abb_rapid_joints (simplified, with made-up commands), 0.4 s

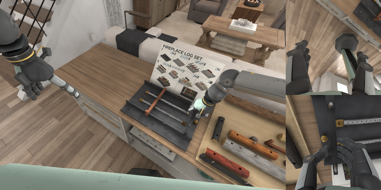R joints 82 52 -104 100 -65 -8 76, 506 -276 78, 5 8 -100, 48 87 9, 10, tips 0 -13 144, 23 15 146, 0 15 146, -23 14 146. L joints 160 62 -140 131 -84 31 -123, 376 343 382, 0 0 -100, 0 -100 0, 126, tips 0 76 145, 23 -74 147, 0 -74 147, -23 -74 147. Torso joints 749. Base. Camera 129 6 732, 60 5 -80, 8 -100 0
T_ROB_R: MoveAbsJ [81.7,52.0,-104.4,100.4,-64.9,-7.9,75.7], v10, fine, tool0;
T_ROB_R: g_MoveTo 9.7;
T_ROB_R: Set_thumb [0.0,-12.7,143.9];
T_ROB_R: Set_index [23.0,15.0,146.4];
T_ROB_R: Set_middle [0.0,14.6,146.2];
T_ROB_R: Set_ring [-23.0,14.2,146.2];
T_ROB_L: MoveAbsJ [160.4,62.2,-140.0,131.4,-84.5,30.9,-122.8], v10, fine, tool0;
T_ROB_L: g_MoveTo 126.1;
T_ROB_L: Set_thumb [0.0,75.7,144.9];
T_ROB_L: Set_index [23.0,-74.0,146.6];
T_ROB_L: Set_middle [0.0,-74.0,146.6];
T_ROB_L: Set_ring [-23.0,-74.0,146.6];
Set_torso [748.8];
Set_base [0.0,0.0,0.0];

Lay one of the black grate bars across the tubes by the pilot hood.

T_ROB_R: MoveAbsJ [81.8,48.9,-104.7,96.2,-67.6,-4.6,74.9], v50, fine, tool0;
T_ROB_R: g_MoveTo 0.0;
T_ROB_R: Set_thumb [0.0,13.3,128.9];
T_ROB_R: Set_index [23.0,-2.1,139.1];
T_ROB_R: Set_middle [0.0,-3.3,138.3];
T_ROB_R: Set_ring [-23.0,-2.7,139.1];
Set_base [0.0,-0.1,0.0];
